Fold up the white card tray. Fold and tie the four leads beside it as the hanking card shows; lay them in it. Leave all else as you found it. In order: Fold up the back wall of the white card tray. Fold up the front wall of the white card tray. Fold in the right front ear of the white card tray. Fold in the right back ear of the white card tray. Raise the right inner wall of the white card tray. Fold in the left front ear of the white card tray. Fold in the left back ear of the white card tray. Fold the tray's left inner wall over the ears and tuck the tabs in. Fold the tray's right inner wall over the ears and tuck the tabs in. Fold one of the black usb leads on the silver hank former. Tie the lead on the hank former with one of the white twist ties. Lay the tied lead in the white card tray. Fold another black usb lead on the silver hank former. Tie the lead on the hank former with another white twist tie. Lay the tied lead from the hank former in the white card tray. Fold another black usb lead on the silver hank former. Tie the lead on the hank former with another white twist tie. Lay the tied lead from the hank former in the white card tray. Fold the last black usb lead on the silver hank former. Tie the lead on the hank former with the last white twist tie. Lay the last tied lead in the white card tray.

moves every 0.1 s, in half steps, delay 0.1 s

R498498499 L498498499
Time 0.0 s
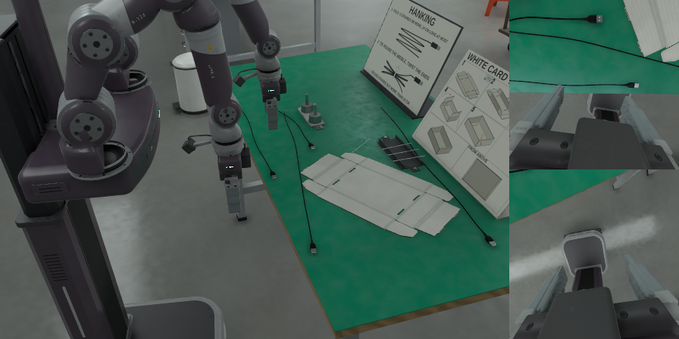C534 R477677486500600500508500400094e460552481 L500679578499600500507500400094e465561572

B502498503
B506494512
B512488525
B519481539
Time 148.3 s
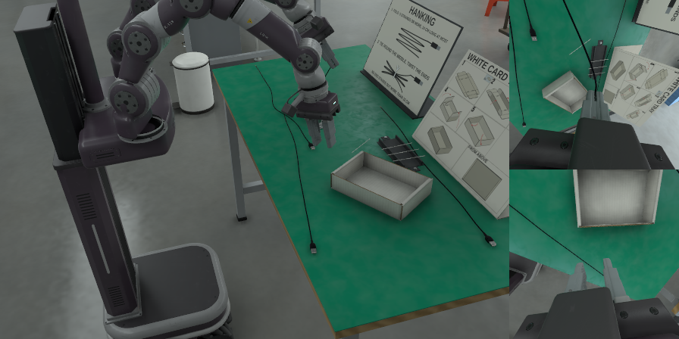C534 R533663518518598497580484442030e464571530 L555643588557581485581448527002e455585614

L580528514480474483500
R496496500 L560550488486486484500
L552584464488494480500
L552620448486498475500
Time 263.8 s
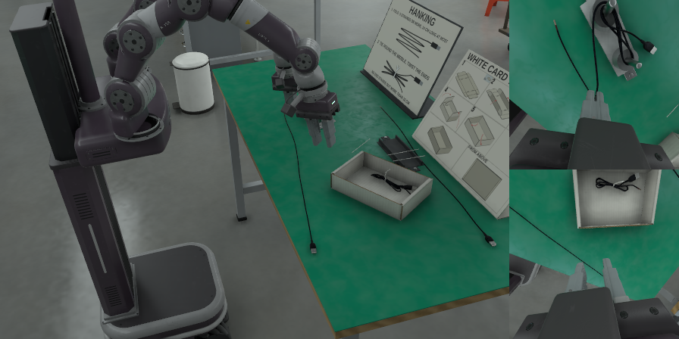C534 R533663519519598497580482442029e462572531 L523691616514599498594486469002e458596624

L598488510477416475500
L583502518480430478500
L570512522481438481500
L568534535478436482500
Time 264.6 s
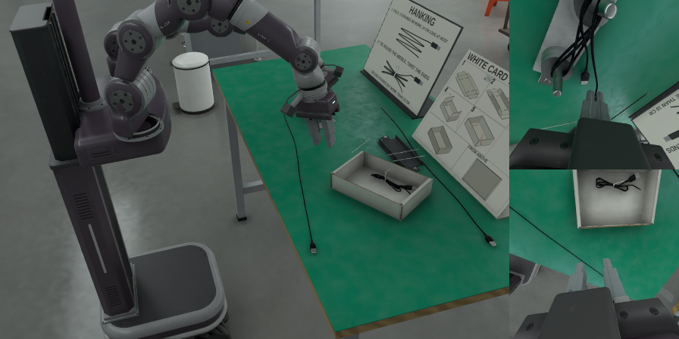C534 R533663519519598497580482442029e462572531 L556701630543590499561471574002e467621632

L516510565477446488500
L496494507498494499500
L481484450520542508500
L461486419532572516500
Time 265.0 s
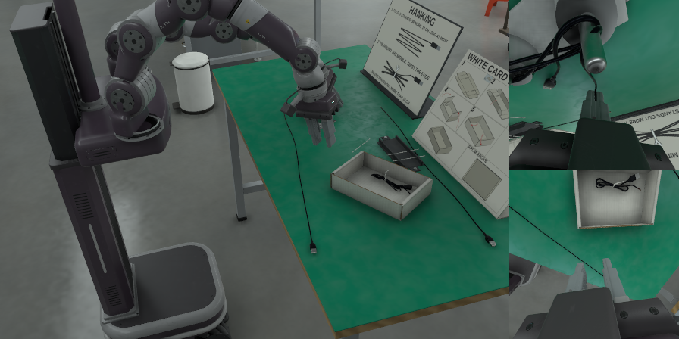C534 R533663519519598497580482442029e462572531 L558702635547588501548473583002e467621633

L448492422530576520500
L460496450520552515500
hold
hold
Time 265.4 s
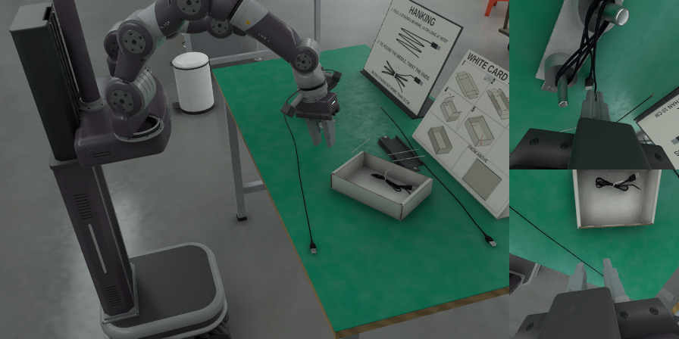C534 R533663519519598497580482442029e462572531 L551701624539592499577469556002e466617628

hold
L497498501
L497498501500500500512
hold
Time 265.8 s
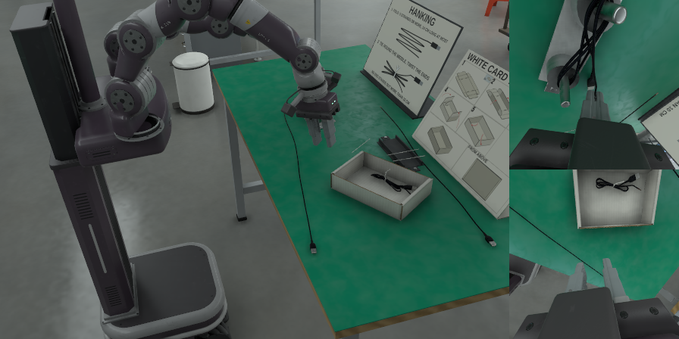C534 R533663519519598497580482442029e462572531 L551701624538592499577469556002e466617628

L497498501
hold
L498496499500500500504
L506490488
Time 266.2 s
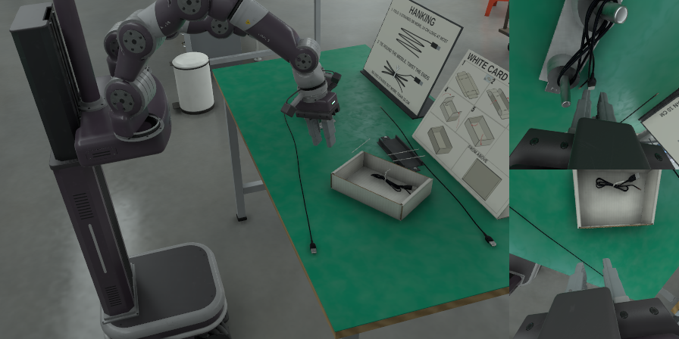C534 R533663519519598497580482442029e462572531 L551701624538593499577469556018e466617628

L515482472
L516462470
L509438478500502500497
L487426504504508502500
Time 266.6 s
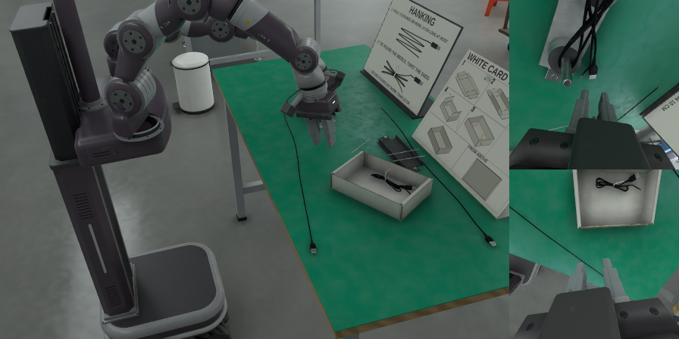C534 R533663519519598497580482442029e462572531 L554696619538593499577469556017e467617625

L459432535507516508493
L429460569512528513500
L408496592516536517494
L412524588515534519500
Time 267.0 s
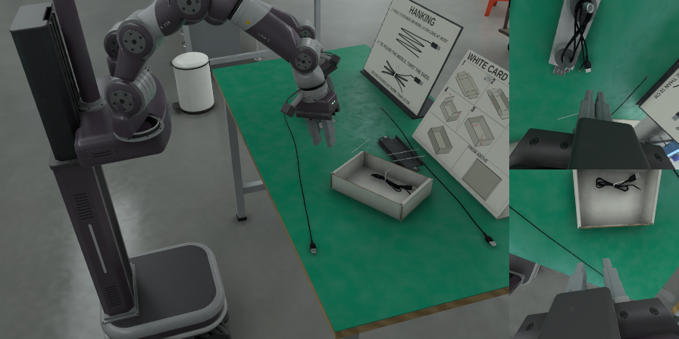C534 R533663519519598497580482442029e462572531 L545685628532595499586471542000e461601631

L431540568511528517500
L459560540506516514500
L482572518503506511500
L494550504
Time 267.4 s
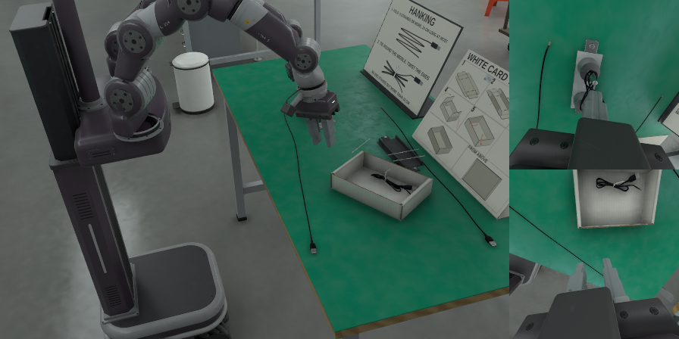C534 R533663519519598497580482442029e462572531 L533695639522598501594479525000e462603635

L497518501
hold
hold
hold
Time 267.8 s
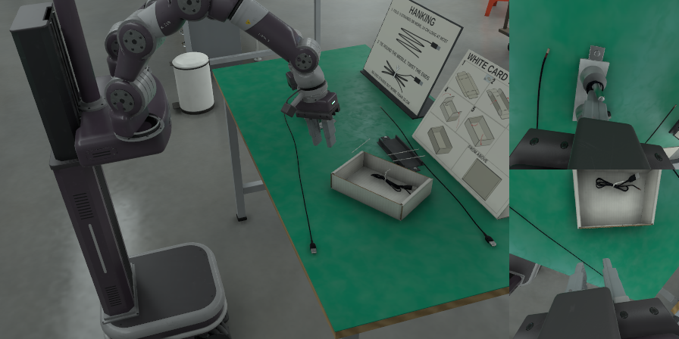C534 R533663519519598497580482442029e462572531 L533700639520598501595480525000e462605635

hold
R506526541505526503504 L493456496499502497500
R514554579511552505508 L482418491501512494517
R517568599512562506500 L461424484505542498500
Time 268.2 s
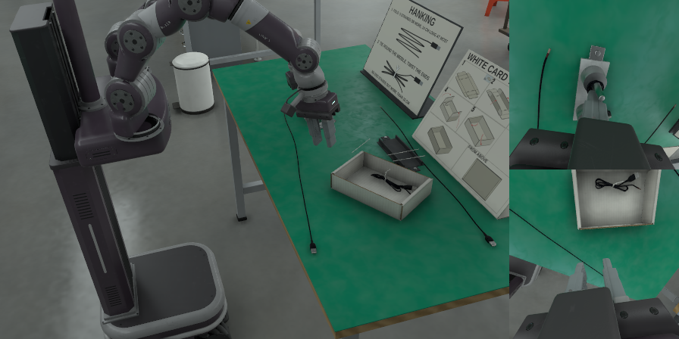C534 R534667524517598497572485433037e466575534 L532694639522598501595478524000e459598635

R519568599512564506503 L435460478510574507527
R519568599515564506500 L422480473511590510500
R517564594513560505500 L418484471510594512516
R509540561510538503500 L415486472512596513500
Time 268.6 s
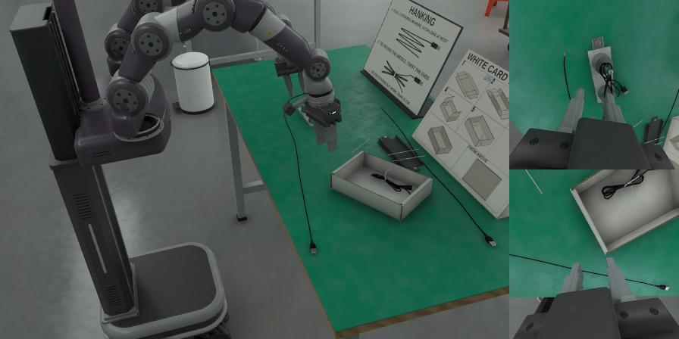C534 R538682544512599499536495407040e475586543 L520686634518598497594481472046e452586633

R502514526504516500500 L414486474512596513515
L414486474512594513500
L414486474512594513516
L413486476512594513500
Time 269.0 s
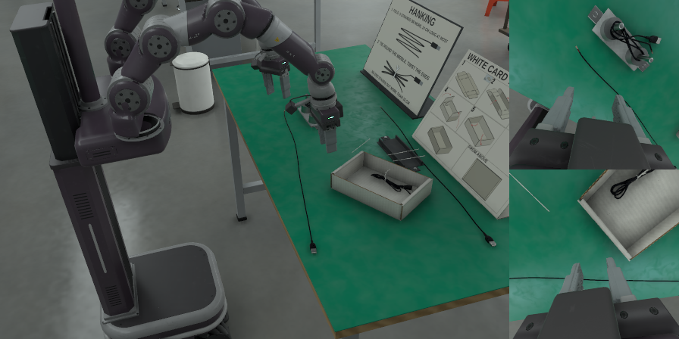C534 R539685550511599501524498403040e477588545 L503683628508600496556492418077e445579630

L420488477512588513500
L448490487507558508500
L478496495
hold
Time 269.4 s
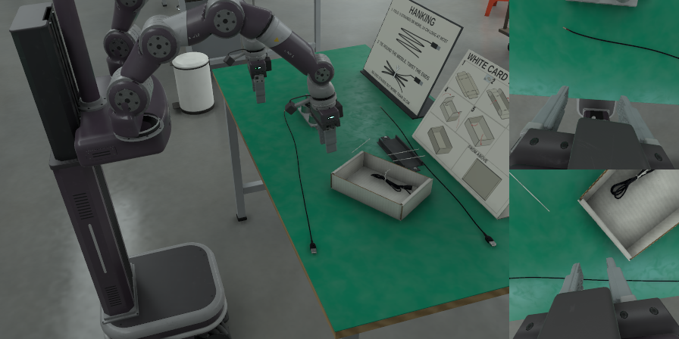C534 R539685550511599501524498403040e477588545 L490681625501600500510500400080e440575628

hold
B501500500
B507500500
B518501499
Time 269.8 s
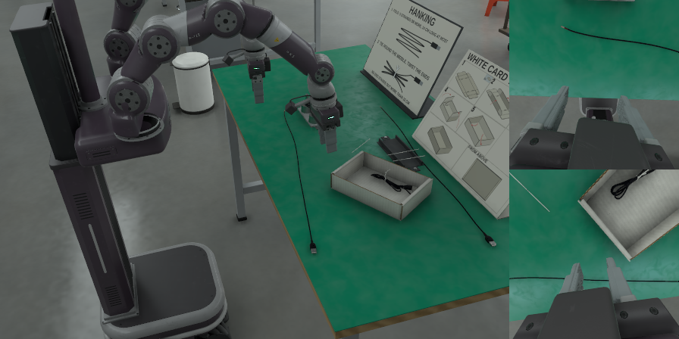C534 R540685550511599501524498403040e477588545 L490681625500600500510500400080e441575628

B531502499
R505502503 B543503498
B552503498
B558503498
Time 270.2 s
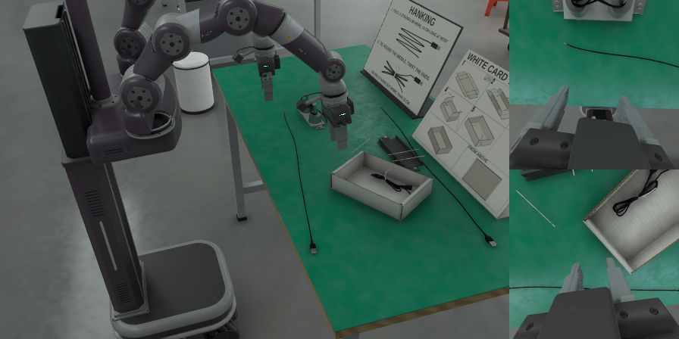C534 R552685554511599501524498403040e493588550 L504681628500600500509500400080e457575633

B559503498
B557503498
B553503498
B545503498
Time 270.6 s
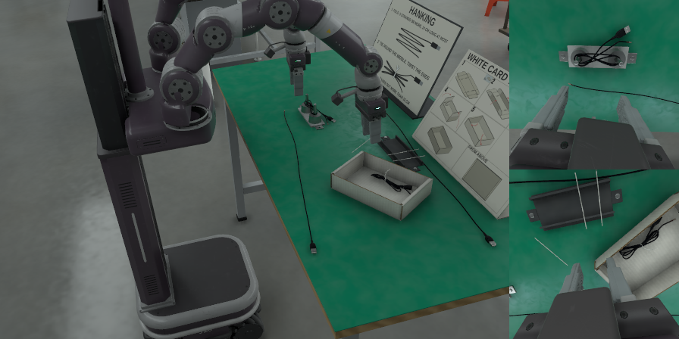C534 R579685561511599501523498403040e515587556 L530681636500600500509500400080e480575640

B534502499
B521501499
B509500500
hold
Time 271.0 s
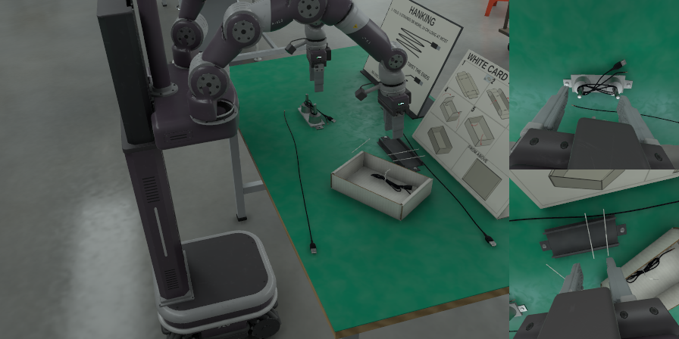C534 R588685563511599501523498403040e525587559 L540681639500600500508500400080e489574643

hold
hold
hold
hold
